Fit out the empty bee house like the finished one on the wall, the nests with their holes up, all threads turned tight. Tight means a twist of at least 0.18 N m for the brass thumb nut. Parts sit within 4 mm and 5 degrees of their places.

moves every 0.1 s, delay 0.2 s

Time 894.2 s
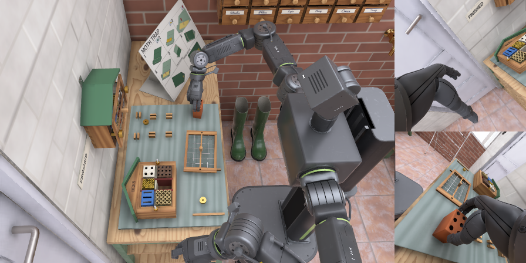C555 R502766469500600500484500401051t513506605i520570605m505569605r492534551l482533546e572710516 L500702297500600500600500504081t513511603i520411604m506410605r492466556l482467550e584688263

R500468496t500518498r500500498l500500498
R497451489
R494441480500501500500e489486496
R491442468500505500500r500501499l500501499e482482494
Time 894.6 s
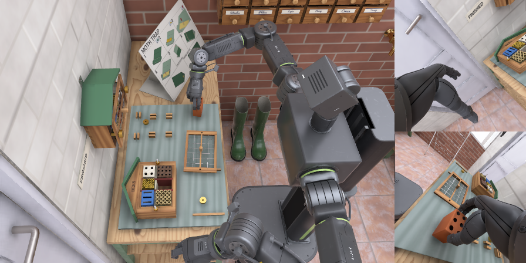C555 R502758468500600500484500401051t513506604i520569605m505569605r492534549l482534544e572709516 L500702297500600500600500504081t513511603i520411604m506410605r492466556l482467550e584688263

R488450459500510500500e479481493
R486462453500516500500e477480491
R485473449500521500500r500501499l500501499
R484482447499524500500
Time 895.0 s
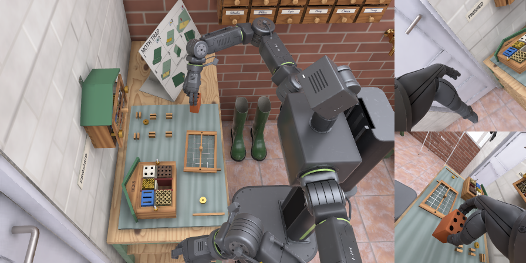C555 R498741456500600501475501403051t512506604i520569605m505569605r492534548l482535543e566703514 L500702297500600500600500504081t513511603i520411604m506410605r492466556l482467550e584688263

R484489445499525501500
R483494444499525501500
R483497444499525501500r499501499
R483499443499526501500
